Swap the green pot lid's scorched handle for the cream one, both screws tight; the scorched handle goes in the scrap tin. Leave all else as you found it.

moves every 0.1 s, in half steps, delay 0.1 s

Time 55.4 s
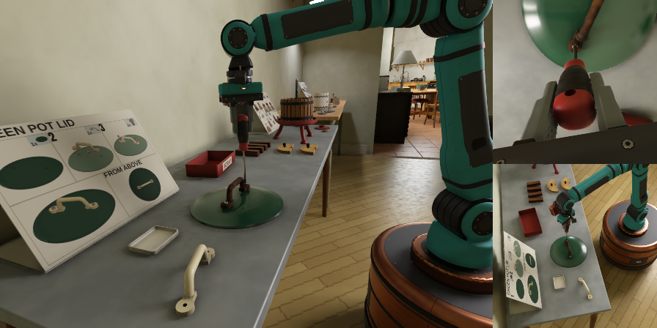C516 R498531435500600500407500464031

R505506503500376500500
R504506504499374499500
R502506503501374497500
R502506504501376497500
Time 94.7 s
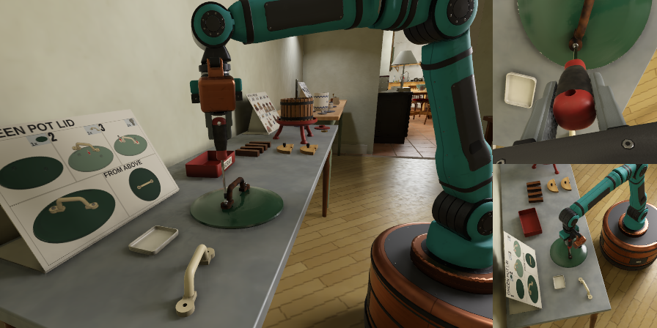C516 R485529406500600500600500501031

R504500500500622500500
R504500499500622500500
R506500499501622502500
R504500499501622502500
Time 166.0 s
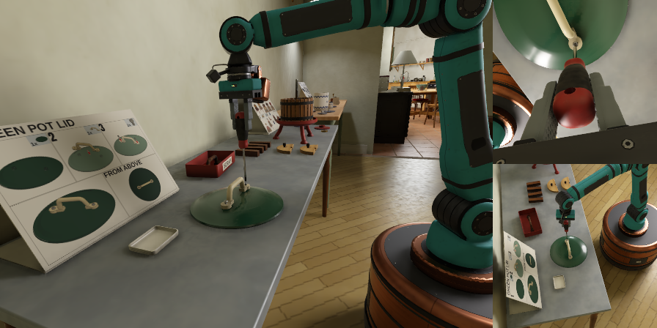C516 R498529435501600500412500548031

R502500499500378500500
R502500500498378500500
R502500500500378502500
R504500501499378502500
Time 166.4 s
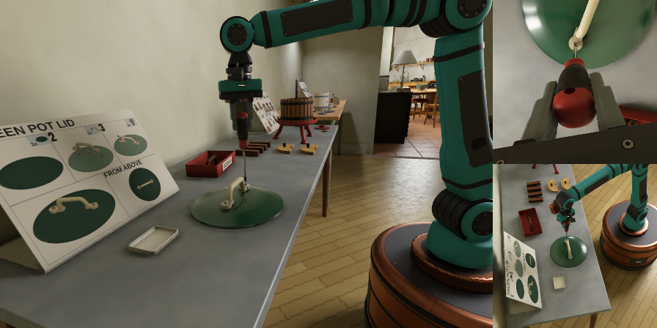C516 R498529435500600500405500470031

R502500501500376500500
R502500501500376500500
R501500502500378500500
R503498501498378501500
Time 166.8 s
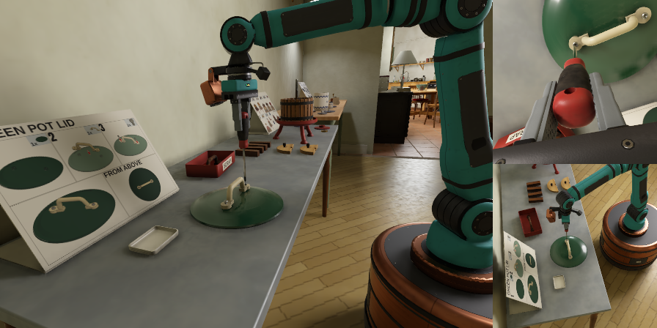C516 R498529436500600500456500410031

R502500501498378500500
R502500500500378500500
R502500500500378500500
R500500500500378500500
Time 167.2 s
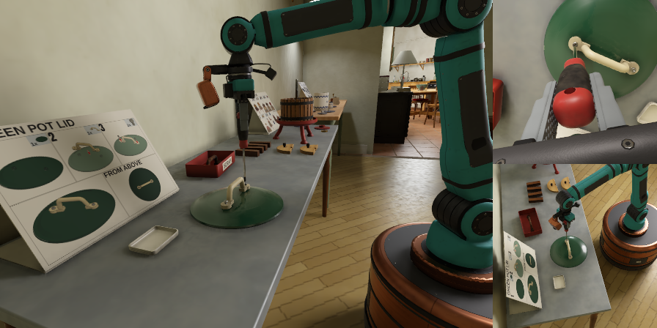C516 R498529436500600500535500406031

R500500500498378499500
R500500500500378500500
R502500499500378500500
R502500499500378500500
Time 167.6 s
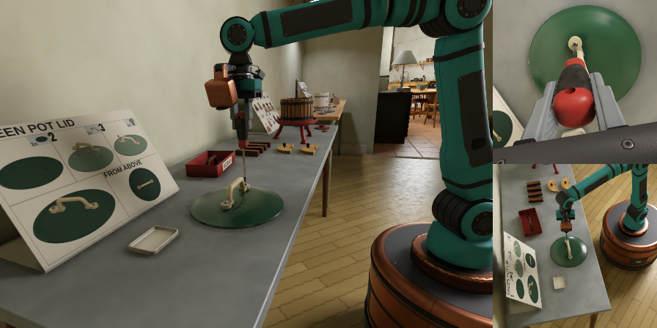C516 R497529436500600500592500460031

R502502500500384498500
R502510500500422498500
R502518500500472500500
R502518501500538500500
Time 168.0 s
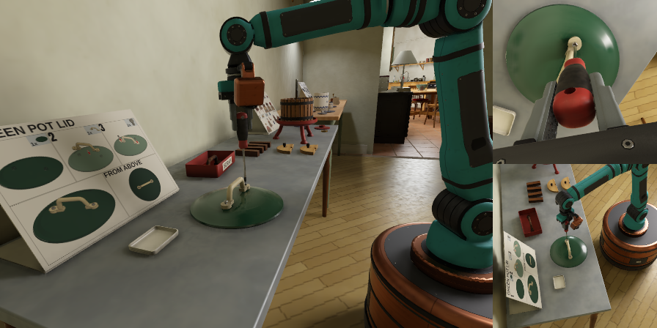C516 R498530436500600500595500530031

R502510501500586500500
R502508500500614500500
R502508500500622500500
R504508500500624500500
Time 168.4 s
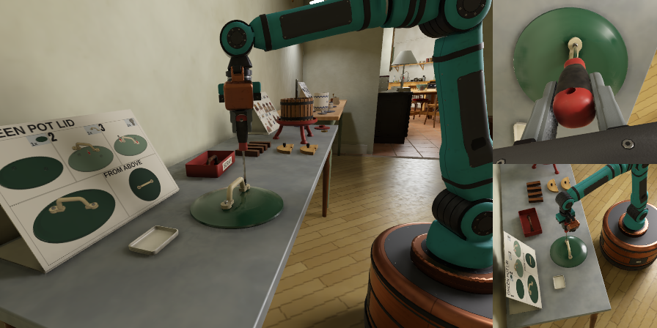C516 R497531436500600500598500479031

R504508499500624500500
R504508500500624500500
R503508500500624500500
R503508500500626500500
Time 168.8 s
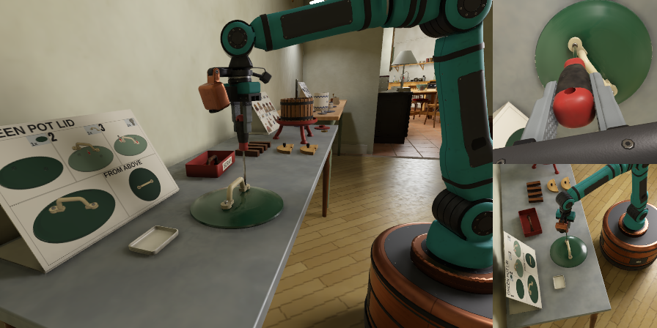C516 R498531436500600500552500415031

R503508499501626498500
R502508499500624498500
R502508498500624500500
R502508500502624500500
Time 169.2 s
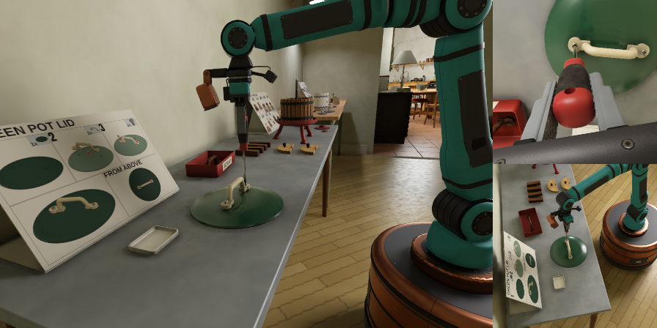C516 R498531436500600499484499401031

R502508499502624499500
R502508499502624499500
R501508499501624499500
R503508499501624498500
